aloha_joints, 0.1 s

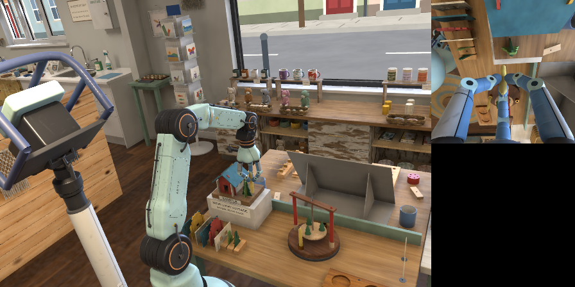R joints 94 24 93 9 65 25, -31 -509 239, 1 0 -100, -55 -83 -1, 7, tips 0 -12 145, 10 6 146, -10 6 145. Torso joints 282. Base. Camera -688 543 987, 55 -72 -42, -82 -55 -14
[1.643, 0.411, 1.618, 0.153, 1.131, 0.444, 0.05, 0.000, -0.012, 0.145, 0.010, 0.006, 0.146, -0.010, 0.006, 0.145, 0.282, 0.000, 0.000, 0.000]

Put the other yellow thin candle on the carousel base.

[1.724, 0.495, 1.527, 0.144, 1.142, 0.467, 0.00, 0.001, 0.002, 0.138, -0.007, -0.003, 0.135, 0.006, -0.005, 0.134, 0.282, 0.000, 0.000, 0.000]
